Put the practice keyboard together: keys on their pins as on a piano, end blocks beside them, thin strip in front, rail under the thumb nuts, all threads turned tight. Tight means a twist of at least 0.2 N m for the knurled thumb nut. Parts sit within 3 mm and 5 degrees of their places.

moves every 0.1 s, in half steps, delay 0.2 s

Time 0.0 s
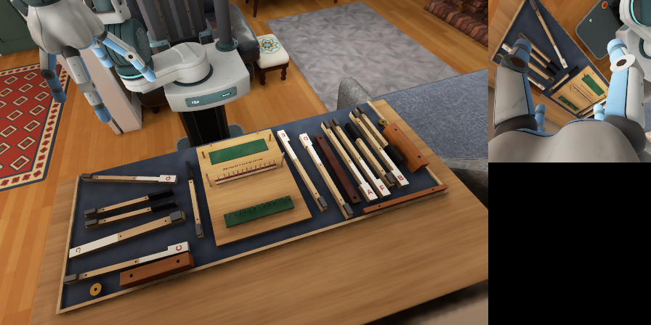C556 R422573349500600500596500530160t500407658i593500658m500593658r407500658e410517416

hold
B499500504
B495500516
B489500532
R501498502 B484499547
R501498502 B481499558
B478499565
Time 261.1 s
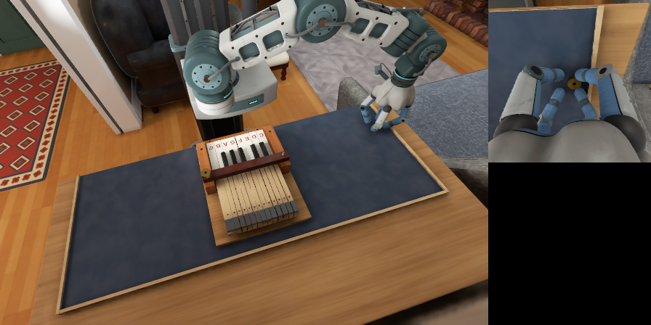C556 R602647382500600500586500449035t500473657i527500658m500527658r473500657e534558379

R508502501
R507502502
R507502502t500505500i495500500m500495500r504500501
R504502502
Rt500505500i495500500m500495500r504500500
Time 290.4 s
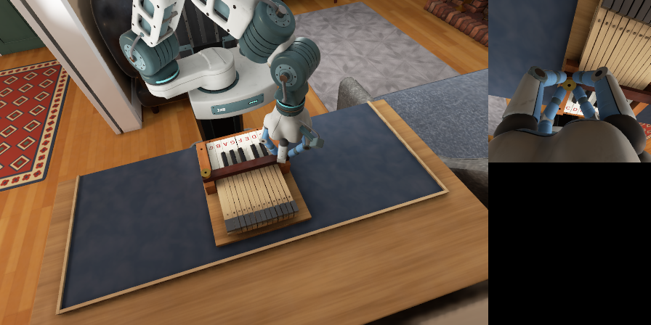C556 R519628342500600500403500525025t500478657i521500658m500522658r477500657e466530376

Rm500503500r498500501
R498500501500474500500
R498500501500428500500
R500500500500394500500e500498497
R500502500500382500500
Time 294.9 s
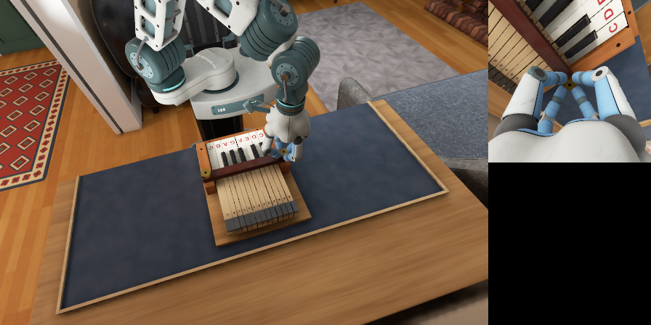C556 R519628342500600499595500532019t500481656i519500657m500519656r482500657e466525373

R498498501500616500500
R500498500501616502500
R500498503500618500500
R500498503500618500500
R501498502500616500500e497508508
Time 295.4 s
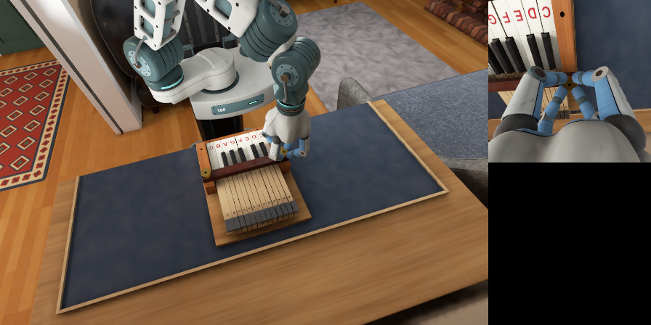C556 R519628342500600500575500434019t500481656i519500657m500519656r482500657e466527374

R500498500502614499500
R500498500499606498500
R500498500500596500500
R500498500500580500500
R500498500502566499500
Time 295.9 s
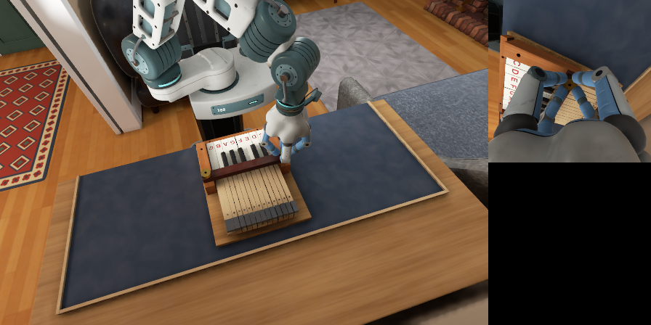C556 R519629342500600500485500401019t500481656i519500657m500519656r482500657e466528375

R500498500500560500500
R500498500500560500500
R500498500500560500500
R500498500499558498500e497506508
R500498500499558498500
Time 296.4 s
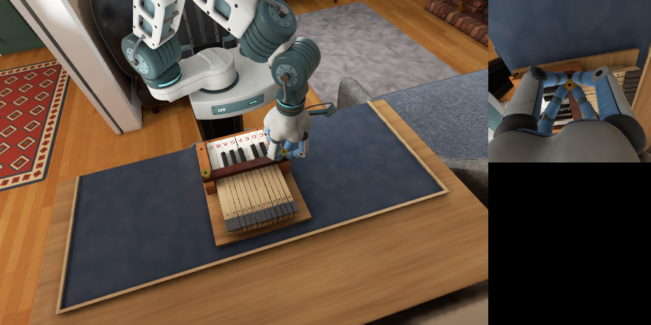C556 R519629342500600500433500426019t500481656i520500657m500519657r482500657e466528375

R500498500500556500500
R500498500500544500500
R500498500500530500500
R500498500500522500500
R500498500500520500500
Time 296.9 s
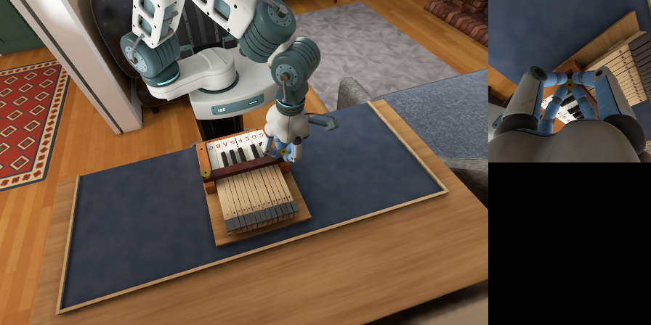C556 R519629342500600500407500462019t500481656i520500657m500519657r482500657e466529376

R500500500500494500500
hold
R500500500500494500500
hold
hold
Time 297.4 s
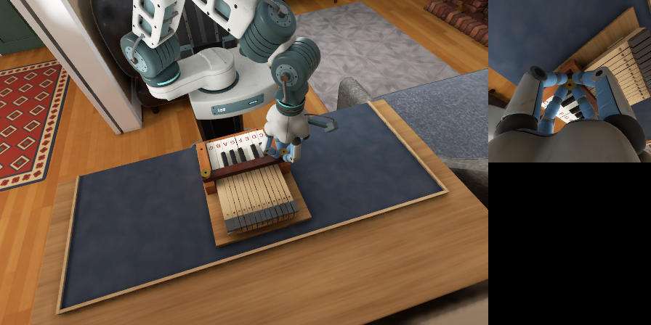C556 R519629342500600500406500465019t500481656i520500657m500519656r482500657e466529376

R500500500500516500500
R500500500500532500500
R500500500500540500500
R500500500500538500500
R500500500500530500500
R500500500500496500500
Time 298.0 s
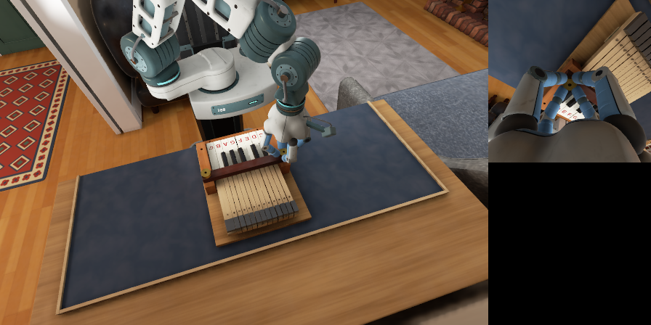C556 R519629342500600500401500485019t500481656i520500657m500519657r482500657e466529376

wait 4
Rt500513494i477500487m500478487r524500486
Rt500505498i491500496m500491496r510500496
Rt500499500i501500500m500501500r499500500
Rt500497500i503500500m500503500r497500500
Rt500496500i504500500m500504500r496500500
hold
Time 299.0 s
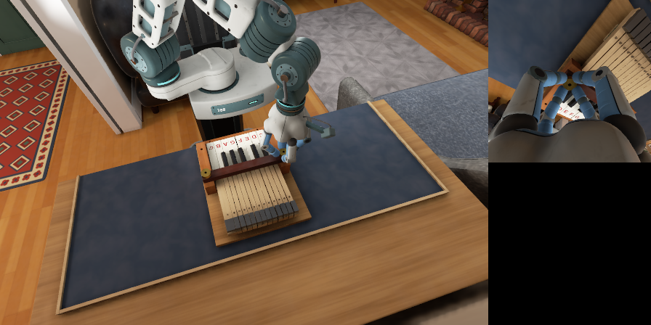C556 R519629342500600500401500485021t500480656i521500657m500520657r481500658e466529376

Rm500503500r497500500
Rt500498500i502500500m500503500r496500500
Rt500498501i502500500
Rt500498501
Rm500501501
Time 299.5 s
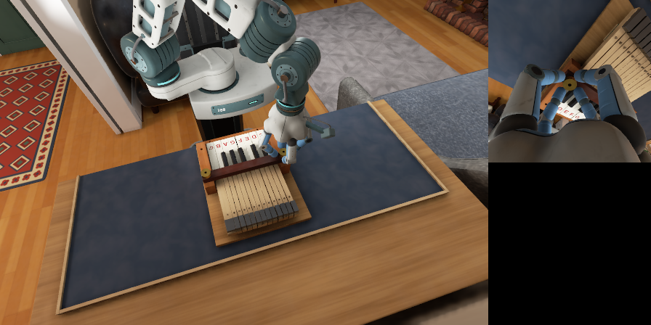C556 R519629342500600500401500486031t500475656i525500657m500525657r475500658e466529376

Rr499500500
Rt500499500i501500500
Rm500501500
R500494500
R500480500
R503458500t500489500i511500500m500511500r489500500
R504432502t500482500i518500500m500517500r482500500
R514422504r484500500
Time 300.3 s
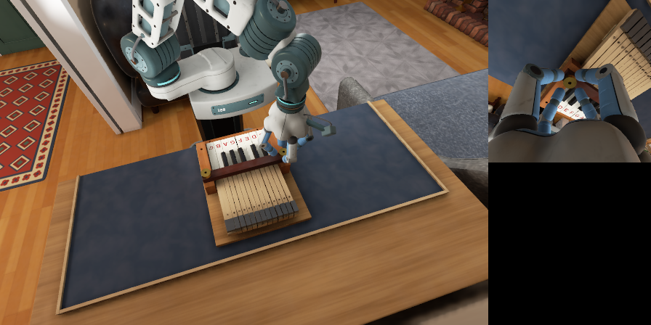C556 R519626342500600500401500486036t500473657i527500657m500527658r473500658e465528376

R526432512t500492500
R551448525500500500500
R576460543i501500500m500502500
R596464557
R609464562e570520496
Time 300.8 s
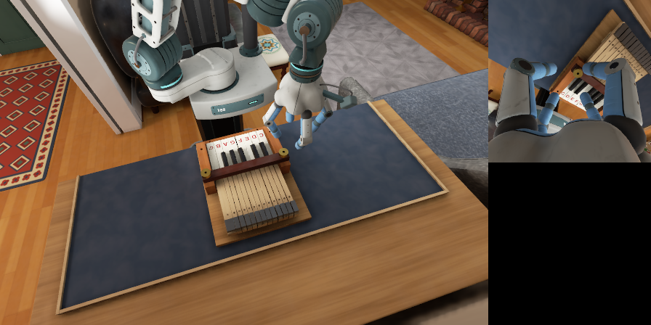C556 R527609346500600500401500486069t500456657i545500657m500544658r456500658e464525378

R610464564
R602466560
R588472551
R569478541
R550482531
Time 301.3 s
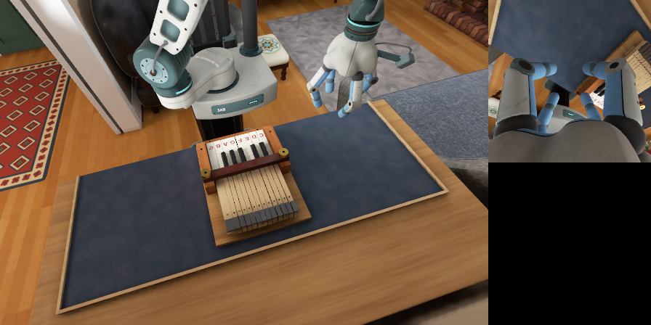C556 R554600361500600500401500486070t500456657i545500657m500544658r455500658e481529376

R533488520
R519494510
hold
R501498502
hold
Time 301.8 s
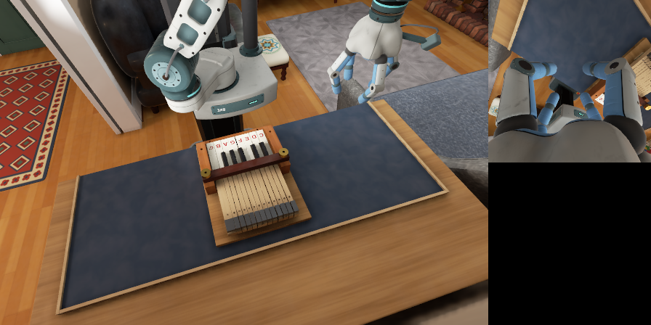C556 R564597367500600500401500486070t500456657i545500657m500544658r455500658e492531376

hold
hold
hold
hold
hold
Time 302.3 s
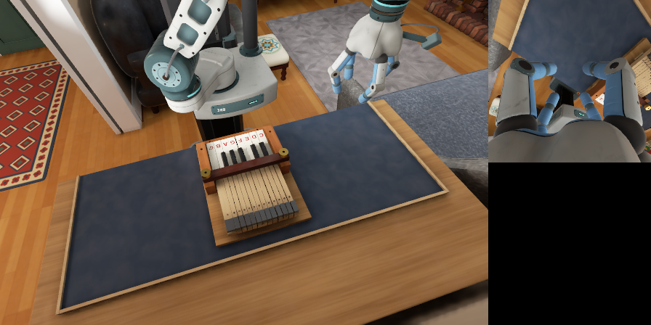C556 R564596368500600500401500486070t500456657i545500657m500544658r455500658e492531376

hold
hold
hold
hold
hold
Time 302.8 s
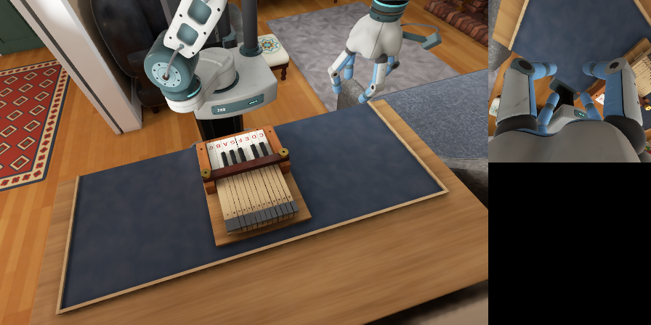C556 R564596368500600500401500486070t500456657i545500657m500544658r455500658e492531376

done
